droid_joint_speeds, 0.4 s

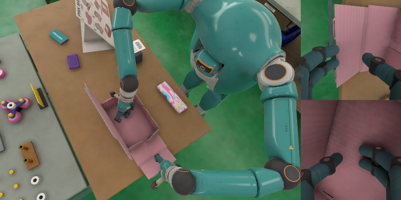R joints 117 39 -109 89 -95 46 54, 576 -23 825, 31 14 -94, -84 -41 -34, 24, tips 0 -21 146, 12 20 146, -12 20 146. L joints 79 71 -59 86 -78 75 -58, 545 263 864, 1 -33 -94, 2 -94 33, 35, tips 0 26 146, 12 -26 146, -12 -26 146. Torso joints 431. Base. Camera 653 271 1678, -26 -32 -91, -84 54 5

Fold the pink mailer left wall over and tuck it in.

[0.00, 0.00, 0.00, -0.01, 0.00, 0.00, -0.01, 0.69, 0.000, 0.000, 0.000, 0.000, 0.002, 0.001, 0.000, 0.003, 0.000, 0.18, -0.08, -0.05, 0.07, -0.13, 0.16, 0.25, 0.82, 0.000, 0.000, 0.000, 0.000, 0.002, -0.001, 0.000, 0.000, 0.000, 0.000, 0.000, 0.000, 0.000]
